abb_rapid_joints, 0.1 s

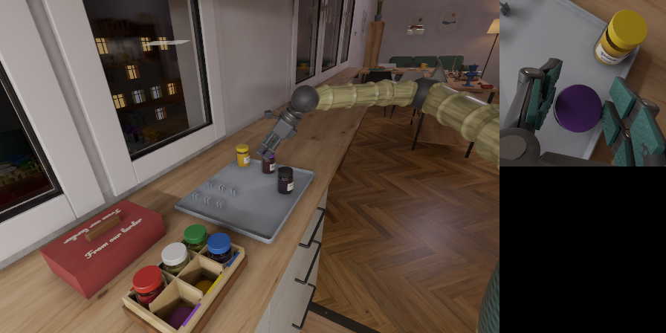R joints 114 81 71 119 74 64 39, 715 -459 1000, 58 3 -82, 6 -100 1, 55. Torso joints 581. Base. Camera 486 338 1363, 31 -83 -46, -94 -32 -4
MoveAbsJ [113.8,80.9,71.5,119.2,74.0,64.3,38.7], vmax, fine, tool0;
g_MoveTo 55.4;
Set_torso [580.9];
Set_base [0.0,0.0,0.0];

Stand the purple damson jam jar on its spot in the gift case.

g_MoveTo 34.2;
Set_base [0.1,0.0,0.0];
